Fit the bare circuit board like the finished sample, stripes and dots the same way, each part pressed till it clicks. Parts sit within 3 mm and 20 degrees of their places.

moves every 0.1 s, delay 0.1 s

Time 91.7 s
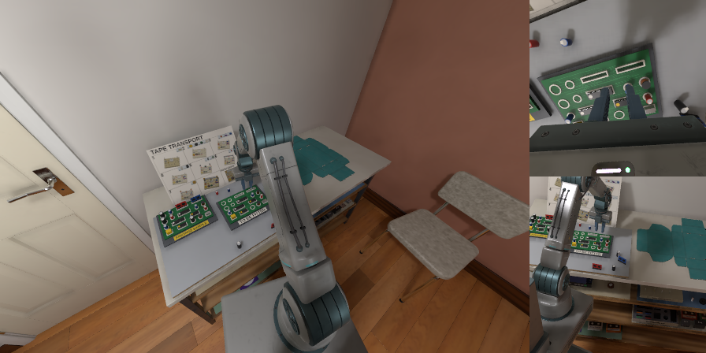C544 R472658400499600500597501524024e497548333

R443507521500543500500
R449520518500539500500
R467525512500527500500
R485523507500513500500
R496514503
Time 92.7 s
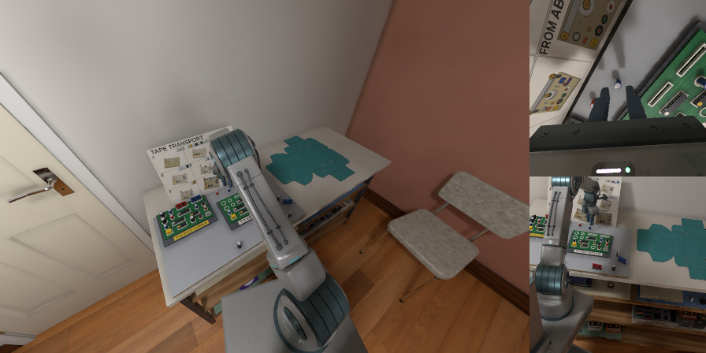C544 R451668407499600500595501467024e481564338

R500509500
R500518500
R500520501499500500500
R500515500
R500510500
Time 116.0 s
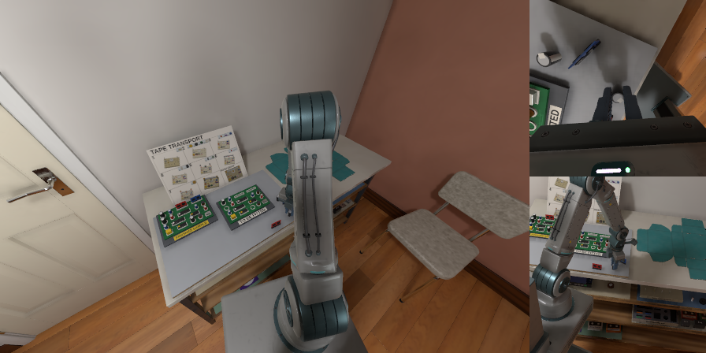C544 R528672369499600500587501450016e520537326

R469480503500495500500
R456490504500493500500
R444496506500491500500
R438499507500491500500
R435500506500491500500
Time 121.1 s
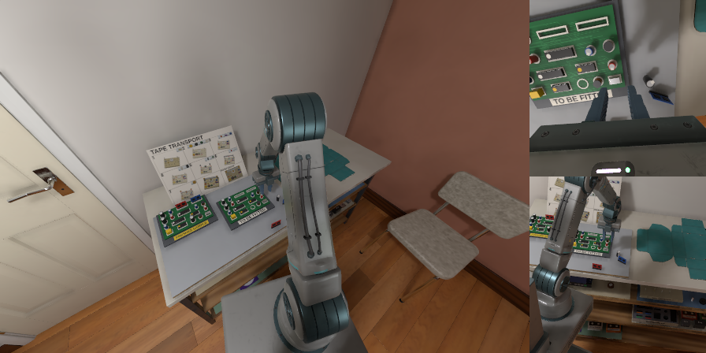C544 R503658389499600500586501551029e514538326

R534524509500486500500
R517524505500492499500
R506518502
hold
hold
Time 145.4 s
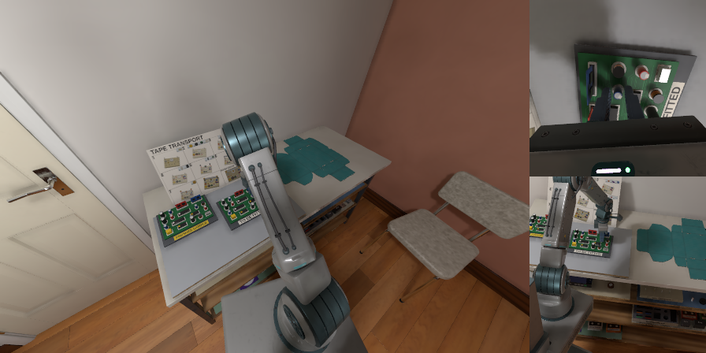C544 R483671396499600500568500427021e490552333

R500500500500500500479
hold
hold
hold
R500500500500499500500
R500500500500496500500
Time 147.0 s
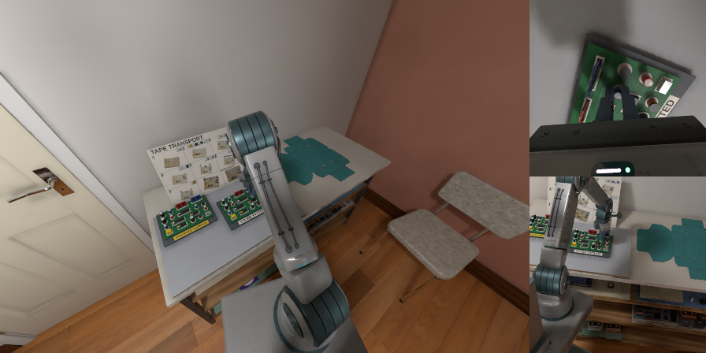C544 R483671396499600500588501453011e494551334

R500500500500487500500
R500500499500491500500
R500499499
R500498499
hold
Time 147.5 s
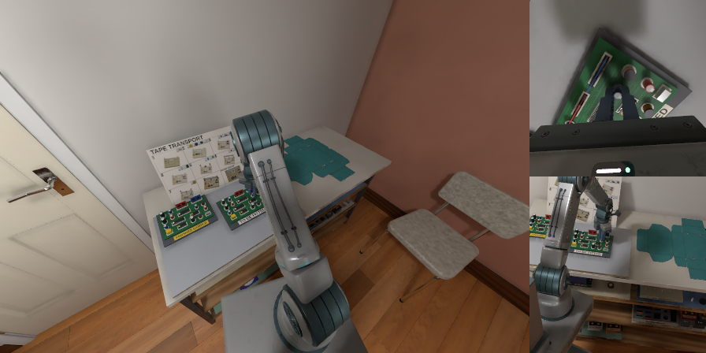C544 R483671396499600500594501466011e495550334

hold
hold
R500498500500500500510
R500498500500500500509
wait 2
R500495500
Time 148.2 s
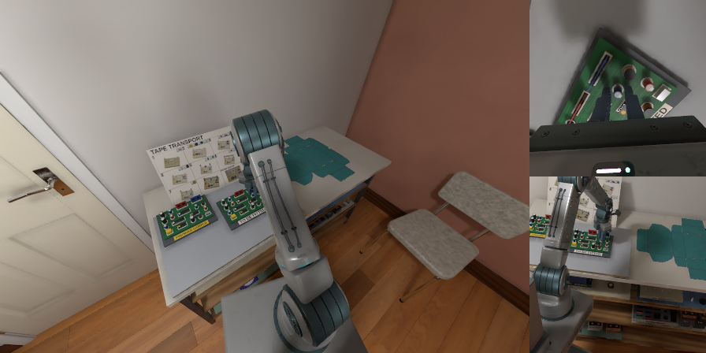C544 R483671396499600500594501466020e495550334

R501487499
R501472499500500500522
R500456500
R500443500500500500530
R500439498
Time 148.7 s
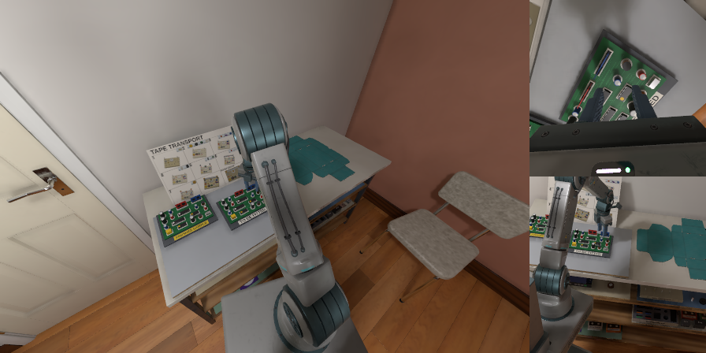C544 R483657396499600500594501466057e497545329

R500445492499498500522
R501458483499495500500
R501474475500492500523
R500488469500490500500
R500497466500489500500
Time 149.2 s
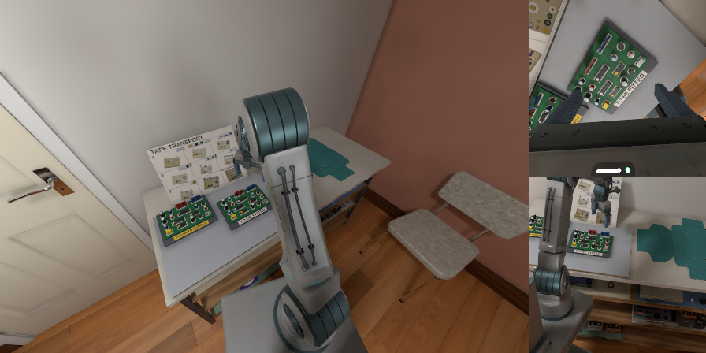C544 R484634386499600500597501476110e504532312

R500500466500489500500
R500500470500491500500
R500500478500494499500
R500500488499496499500
R500500495
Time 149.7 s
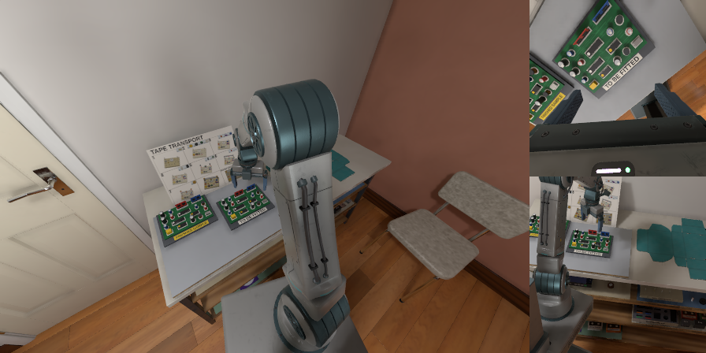C544 R484634373500600500599500490110e508528303

hold
hold
hold
hold
hold
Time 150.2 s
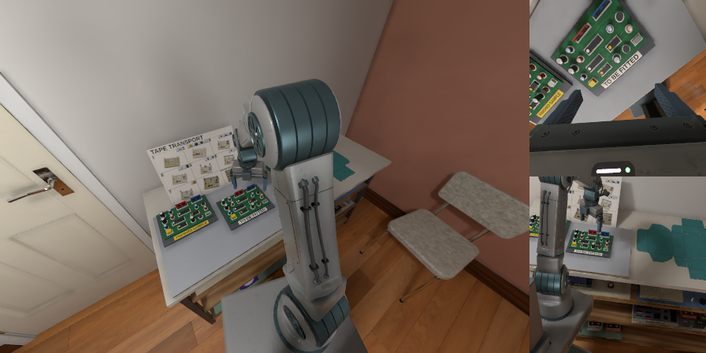C544 R484634372500600499600500491110e509527303

hold
hold
hold
hold
hold
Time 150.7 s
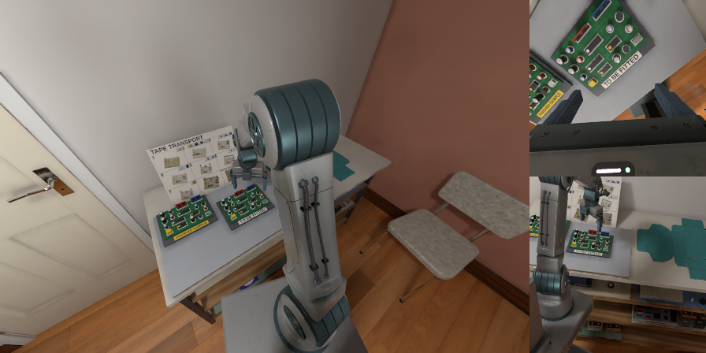C544 R484634372500600499600500491110e509527303

done
